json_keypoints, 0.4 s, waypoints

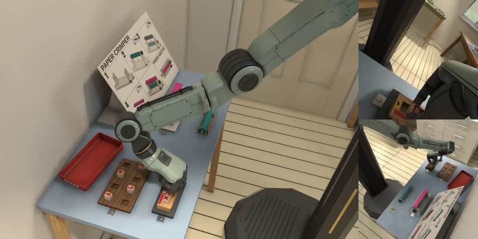R 390 431 50, -1 0 -100, -99 -16 1, 6, tips 21 38 148, 21 73 150, 8 54 76, -13 52 68. Camera 49 1020 992, 34 -63 -69, -87 -50 3
{"arm": {"points": [390.3, 430.9, 170.1, 402.4, 432.8, 50.1, 376.9, 428.7, 50.2], "thumb": [20.5, 38.5, 148.5], "index": [21.4, 73.0, 150.2], "middle": [8.4, 53.9, 75.6], "ring": [-13.4, 51.7, 67.6]}}

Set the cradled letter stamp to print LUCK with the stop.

{"arm": {"points": [390.2, 431.4, 170.0, 404.0, 433.5, 49.9, 375.1, 429.0, 50.1], "thumb": [20.1, 35.9, 148.7], "index": [21.4, 75.9, 150.5], "middle": [8.4, 53.4, 76.4]}}
